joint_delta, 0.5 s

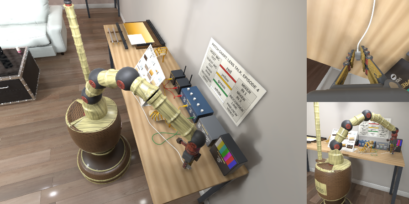R joints 38 29 21 66 1 60 8, 598 -444 904, 6 -3 -100, 72 69 2, 20. Torso joints 92. Base. Camera 299 -793 1854, 12 65 -75, 99 -9 8

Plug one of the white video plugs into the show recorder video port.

R450454509533496466305480 B500500500
